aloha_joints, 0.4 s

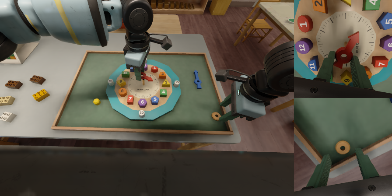R joints 115 65 -79 137 88 -94 0, 375 -261 63, 1 0 -100, 95 -32 1, 48. L joints 132 17 -96 93 98 -86 -31, 516 35 87, 0 0 -100, -97 26 0, 31. Torso joints 297. Base. Head 1 60. Camera 214 1 421, 50 1 -87, 2 -100 0
[2.304, 0.303, -1.683, 1.615, 1.703, -1.497, -0.534, 0.28, 1.999, 1.140, -1.387, 2.393, 1.538, -1.640, -0.002, 0.44, 0.297, 0.000, 0.000, 0.000, 0.025, 1.047]

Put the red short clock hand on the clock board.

[2.301, 0.289, -1.681, 1.619, 1.699, -1.498, -0.531, 0.23, 2.000, 1.139, -1.387, 2.393, 1.539, -1.641, 0.002, 0.44, 0.297, 0.000, 0.000, 0.000, 0.024, 1.047]
